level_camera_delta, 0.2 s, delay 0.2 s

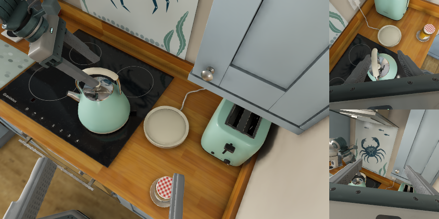R -37 234 51, 12 7 99, 99 -7 -11, 128. L -161 490 409, 56 83 7, 12 0 -99, 80. Camera 811, 7 86 51, 100 -8 0

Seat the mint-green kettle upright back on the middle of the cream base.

R500500500500500500500 L447494532501499497500
